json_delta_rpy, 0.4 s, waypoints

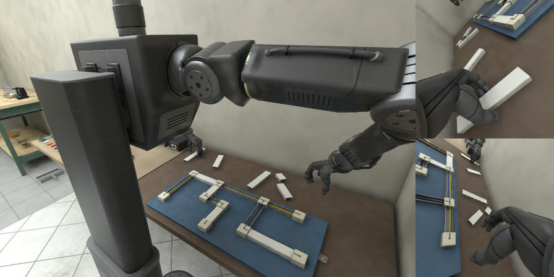R 359 -397 140, 0 0 -100, 64 77 0, 50, tips 13 8 104, 20 71 105, 5 71 106, -8 34 56, -18 33 50. L 509 249 4, -1 0 -100, -1 100 0, 38, tips 13 -13 105, 20 -64 105, 5 -63 105, -8 -34 56, -18 -33 50. Base. Camera -282 -465 580, 72 56 -42, 60 -80 -5

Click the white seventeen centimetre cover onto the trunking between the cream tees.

{"right": {"position": {"x": -0.2, "y": -0.3, "z": -0.1}, "grip": 0.63, "thumb": {"thumb_x": 0.1, "thumb_y": 0.1, "thumb_z": 0.0}, "index": {"index_x": 0.1, "index_y": 0.4, "index_z": -0.2}, "middle": {"middle_x": -0.1, "middle_y": 0.7, "middle_z": -0.1}, "ring": {"ring_x": 0.0, "ring_y": 0.9, "ring_z": -0.6}, "little": {"little_x": 0.1, "little_y": 0.0, "little_z": 0.1}}, "left": {"position": {"x": 0.2, "y": 0.2, "z": -0.5}, "rotation": {"roll": -0.1, "pitch": -0.6, "yaw": 0.0}, "grip": 0.30, "thumb": {"thumb_x": 0.1, "thumb_y": -7.2, "thumb_z": 0.0}, "index": {"index_x": 0.0, "index_y": 8.0, "index_z": 0.0}, "middle": {"middle_x": 0.0, "middle_y": 7.8, "middle_z": 0.0}, "ring": {"ring_x": 0.0, "ring_y": 0.0, "ring_z": 0.1}, "little": {"little_x": 0.2, "little_y": 0.0, "little_z": 0.0}}, "base": {"forward": -0.1, "left": 0.0, "turn_left": 0.0}}
